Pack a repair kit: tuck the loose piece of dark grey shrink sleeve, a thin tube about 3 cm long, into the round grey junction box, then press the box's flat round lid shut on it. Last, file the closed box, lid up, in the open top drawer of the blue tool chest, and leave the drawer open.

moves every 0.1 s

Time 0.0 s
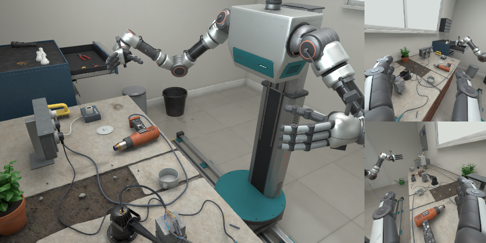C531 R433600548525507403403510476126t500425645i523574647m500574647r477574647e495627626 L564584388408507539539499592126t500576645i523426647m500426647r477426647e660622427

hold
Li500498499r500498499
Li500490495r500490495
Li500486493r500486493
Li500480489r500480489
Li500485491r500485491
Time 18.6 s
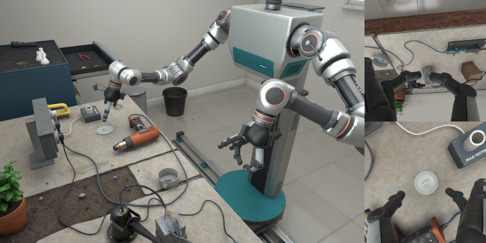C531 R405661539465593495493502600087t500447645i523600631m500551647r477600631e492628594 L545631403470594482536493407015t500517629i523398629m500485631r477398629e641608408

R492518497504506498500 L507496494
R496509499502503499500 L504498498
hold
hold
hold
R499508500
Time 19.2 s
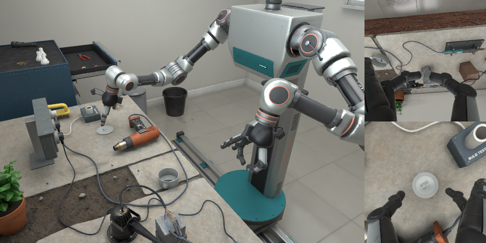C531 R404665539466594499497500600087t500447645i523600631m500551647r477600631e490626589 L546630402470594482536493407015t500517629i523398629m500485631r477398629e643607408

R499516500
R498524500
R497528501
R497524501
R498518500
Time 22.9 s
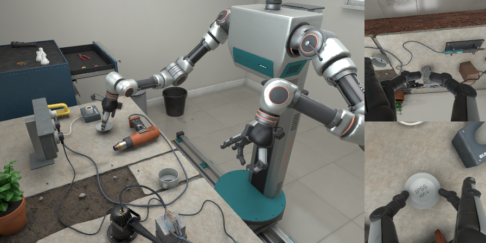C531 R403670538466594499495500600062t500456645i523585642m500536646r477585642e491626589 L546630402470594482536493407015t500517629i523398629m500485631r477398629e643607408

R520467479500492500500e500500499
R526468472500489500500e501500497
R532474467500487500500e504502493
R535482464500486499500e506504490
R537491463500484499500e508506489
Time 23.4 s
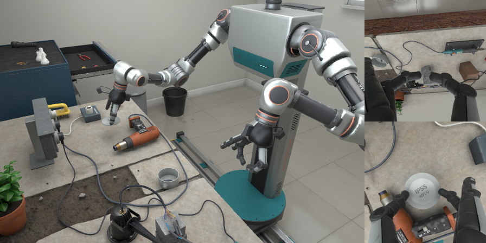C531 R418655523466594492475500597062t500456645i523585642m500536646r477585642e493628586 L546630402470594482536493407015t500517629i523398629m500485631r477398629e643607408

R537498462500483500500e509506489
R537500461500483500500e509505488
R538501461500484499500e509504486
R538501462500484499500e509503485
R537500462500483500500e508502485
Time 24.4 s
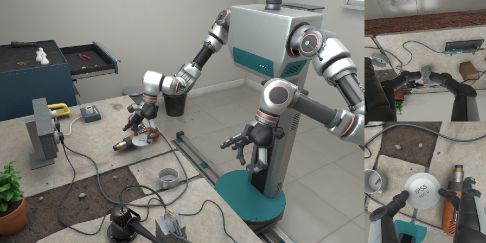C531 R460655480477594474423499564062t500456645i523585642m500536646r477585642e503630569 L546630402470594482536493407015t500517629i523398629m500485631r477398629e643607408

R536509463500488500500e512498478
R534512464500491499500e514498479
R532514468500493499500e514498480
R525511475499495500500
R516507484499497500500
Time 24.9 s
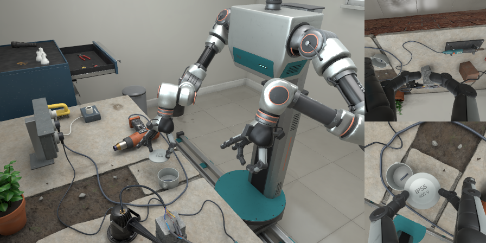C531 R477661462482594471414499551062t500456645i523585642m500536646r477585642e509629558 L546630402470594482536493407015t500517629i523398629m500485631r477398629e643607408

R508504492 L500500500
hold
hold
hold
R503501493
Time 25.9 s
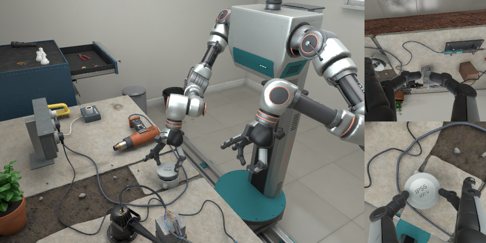C531 R485666447483594471413500550062t500456645i523585642m500536646r477585642e516624546 L546630401470594482536493407015t500517629i523398629m500485631r477398629e643607408

R503513494
R501509498
R500505500
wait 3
R500501500
R500504500
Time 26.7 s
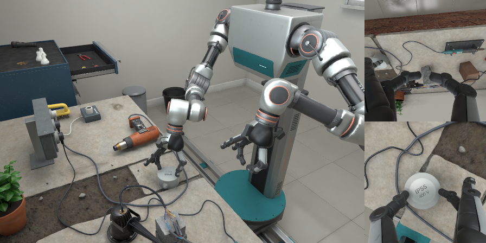C531 R486669446483594471413500550062t500456645i523585642m500536646r477585642e517624545 L546630402470594482536493407015t500517629i523398629m500485631r477398629e643607408

R500507500
R500510500
R500513500
R500515500
R500517501
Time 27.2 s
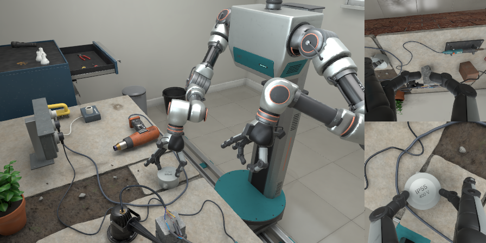C531 R486670446482594469413500550062t500457644i523585642m500537645r477585642e518625545 L546630402470594482536493407015t500517629i523398629m500485631r477398629e643607408

R499519501
R499519501
R499520501
R499520501502500499500
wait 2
R499510501
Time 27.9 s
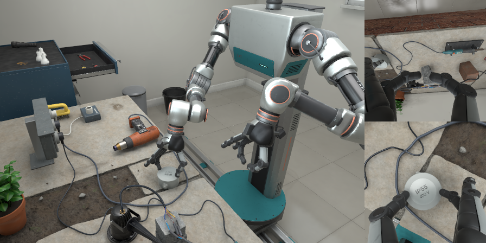C531 R486670446482593469413500549063t500457644i523585642m500537645r477585642e518625545 L546630402470594482536493407015t500517629i523398629m500485631r477398629e643607408

R499502501
R500500500
R500499500
R500496500
R500493500
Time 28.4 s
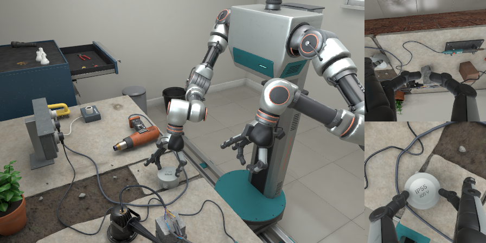C531 R486669446483594471413499550062t500456644i523585642m500536646r477585642e518625545 L546630402470594482536493407015t500517629i523398629m500485631r477398629e643607408

R500486500
R499479501
R494472507500501500500
R488469515500503500500e487498507
R479471525500506500500e484501514
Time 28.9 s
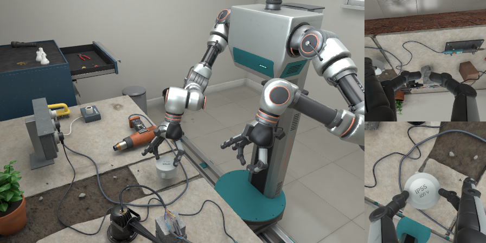C531 R483657449482594471414499551062t500456644i523585642m500536646r477585642e514624546 L546630402470594482536493407015t500517629i523398629m500485631r477398629e643607408

R472475533500508500500e483503518
R469477537500509500500e483504520
R469478538501509499500
R469477538501509499500
R469477537501510500500
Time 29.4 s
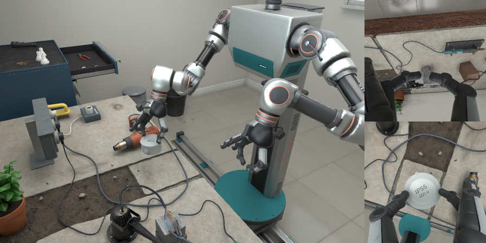C531 R467643469478594474423500564062t500456644i523585642m500536646r477585642e506625556 L546630402470594482536493407015t500517629i523398629m500485631r477398629e643607408

R468477538501510500500
R468477538500510500500e483496517
R469477538500510500500e482494517
R469477538501510500500e483493515
R468477537501510500500
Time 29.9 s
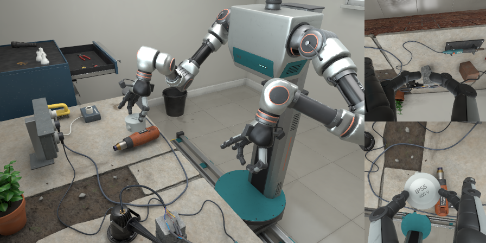C531 R450631490473594478437500578062t500456644i523585642m500536646r477585642e497623565 L546630402470594482536493407015t500517629i523398629m500485631r477398629e643607408

R468477537501510500500
R469477537500509500500e480488517
R469477537500509500500e472482529
R468476538501508500500e469477535
R469476538501507500500e472476534
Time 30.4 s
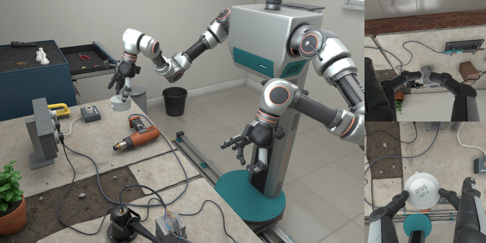C531 R432618510470594484451500587062t500456644i523585642m500536646r477585642e485615578 L546630402470594482536493407015t500517629i523398629m500485631r477398629e643607408

R470478536500505500500e477478531
R472479533500504500500e482480527
R479483526500503500500e486482522
R486489517500502500500e489484519
R493495508e494491512
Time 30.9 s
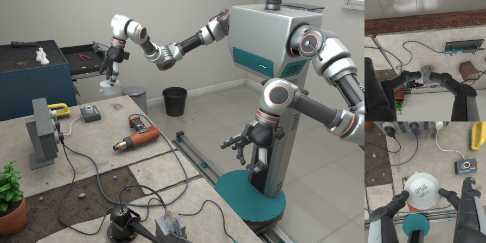C531 R420608526469594486457500590062t500456644i523585642m500536646r477585642e475605592 L546630402470594482536493407015t500517629i523398629m500485631r477398629e643607408

hold
hold
hold
hold
hold
hold
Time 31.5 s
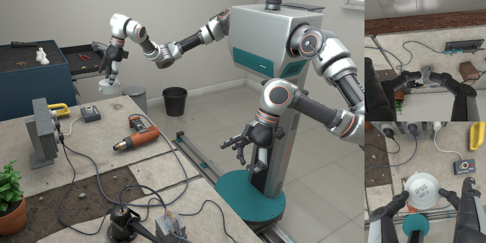C531 R419608527469594486458500591062t500456644i523585642m500536646r477585642e475604592 L546630402470594482536493407015t500517629i523398629m500485631r477398629e643607408

R500500500
hold
hold
hold
hold
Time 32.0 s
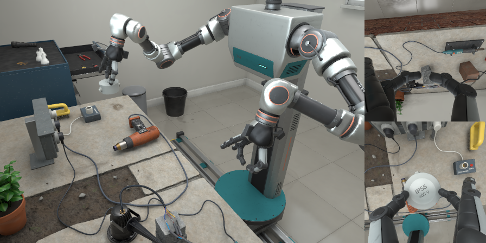C531 R419608527469594486458499591062t500456644i523585642m500536646r477585642e475604592 L546630402470594482536493407015t500517629i523398629m500485631r477398629e643607408

hold
hold
hold
hold
B500497500
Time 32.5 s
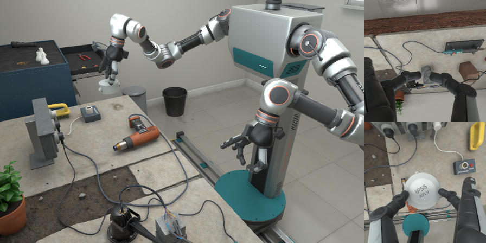C531 R419608527469594486458499591062t500456644i523585642m500536646r477585642e475604592 L546630402470594482536493407015t500517629i523398629m500485631r477398629e643607408

B500492499
B500485498
B500479497
B500473496
B501468496
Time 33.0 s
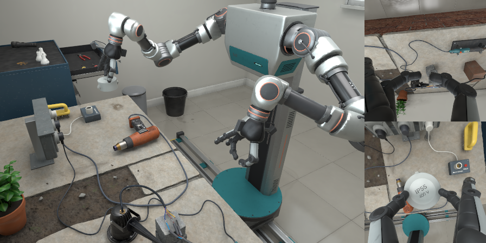C531 R415608536469594486458499591062t500456644i523585642m500536646r477585642e471604601 L540630410470594482535493407015t500517629i523398629m500485631r477398629e638607415

B501462495
B500457494
B501453494
B502449494
B502444493
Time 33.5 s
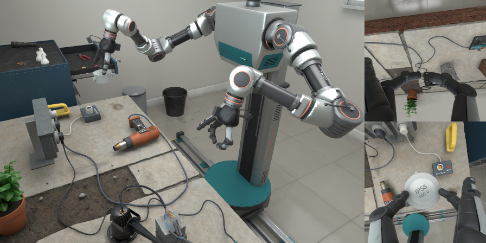C531 R403608561469594487460499592062t500456644i523585642m500536646r477585642e460604625 L526630432470594483533493406015t500517629i523398629m500485631r477398629e623607436

B502440492
B503437491
B503434491
B504432491
B505430491
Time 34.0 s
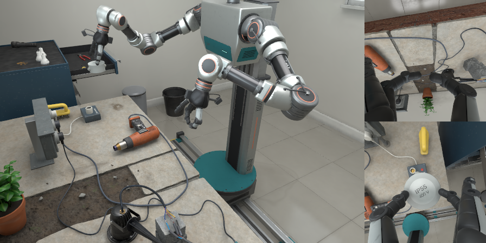C531 R385608598468594488463499593062t500456644i523585642m500536646r477585642e444604660 L504630465469594484530493405015t500517629i523398629m500485631r477398629e601607465

B505429491
B505428491
B506427490
B507427490
B507428490
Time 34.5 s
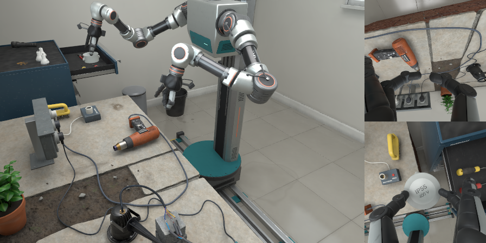C531 R365608639468594489467500594062t500456644i523585642m500536646r477585642e427604699 L479630502469594485526493404015t500517629i523398629m500485631r477398629e576607499

B508430491
B508431491
B508433491
B508436491
B508439492
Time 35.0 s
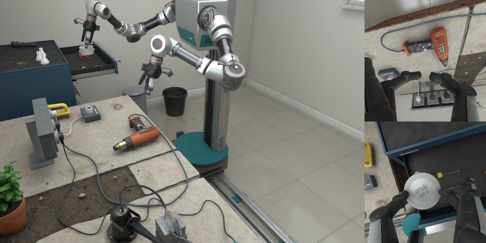C531 R347608679468594490470500595062t500456644i523585642m500536646r477585642e411604736 L456630538468594486523493403015t500517629i523398629m500485631r477398629e553607531

B508442492
B508446493
B508451493
B507455494
B507460495
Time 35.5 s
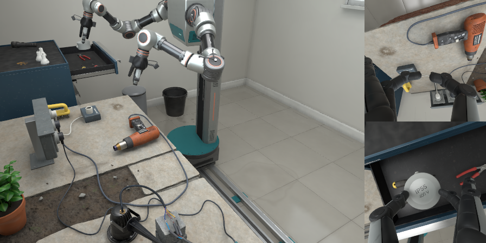C531 R332608709467594491473500596062t500456644i523585642m500536646r477585642e398604765 L438630565468594487520493402015t500517629i523398629m500485631r477398629e535607556

B506465496
B505470496
B505475496
B503481497
B502487498
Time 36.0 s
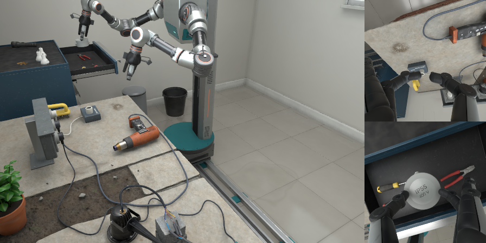C531 R325608726467594491474500597062t500456644i523585642m500536646r477585642e391604781 L428630580468594487519493402015t500517629i523398629m500485631r477398629e525607569

B502494499
hold
hold
hold
hold
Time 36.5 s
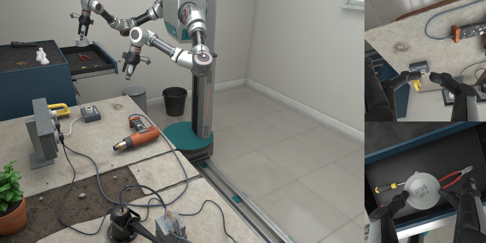C531 R324608727467594492474499597062t500456644i523585642m500536646r477585642e390604782 L427630581467594487519493402015t500517629i523398629m500485631r477398629e524607571

hold
hold
hold
hold
hold
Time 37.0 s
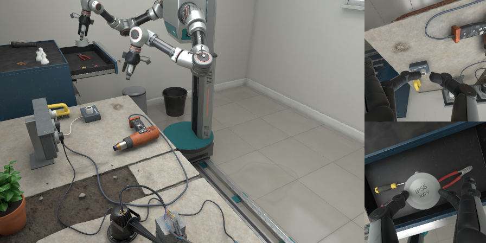C531 R324608727467594492474499597062t500456644i523585642m500536646r477585642e390604782 L427630582467594487519493402015t500517629i523398629m500485631r477398629e524607571

hold
hold
hold
hold
hold
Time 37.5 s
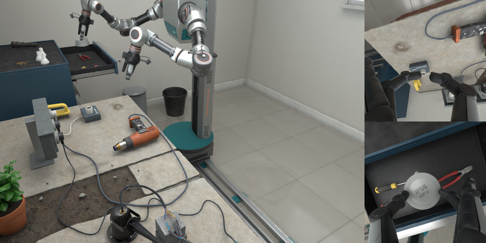C531 R324608727467594492474499597062t500456644i523585642m500536646r477585642e390604782 L427630582467594487519493402015t500517629i523398629m500485631r477398629e524607571

hold
hold
hold
hold
hold
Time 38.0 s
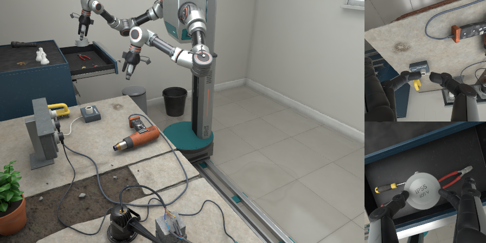C531 R324608727467594492474499597062t500456644i523585642m500536646r477585642e390604782 L427630582467594487519493402015t500517629i523398629m500485631r477398629e524607571

hold
hold
hold
hold
hold
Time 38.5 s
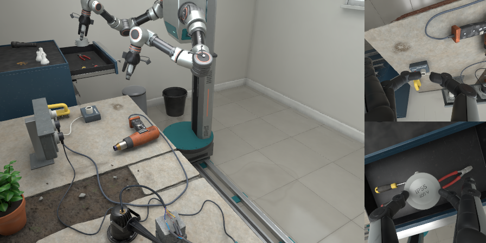C531 R324608727467594492474499597062t500456644i523585642m500536646r477585642e390604782 L427630582467594487519493402015t500517629i523398629m500485631r477398629e524607571

hold
hold
hold
hold
hold
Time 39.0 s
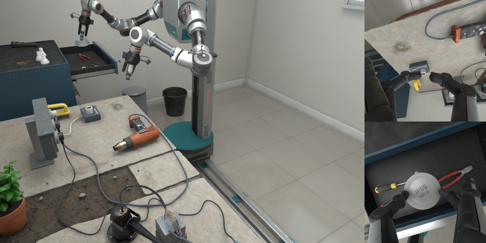C531 R324608727467594492474499597062t500456644i523585642m500536646r477585642e390604782 L427630582467594487519493402015t500517629i523398629m500485631r477398629e524607571

hold
hold
hold
hold
hold
hold
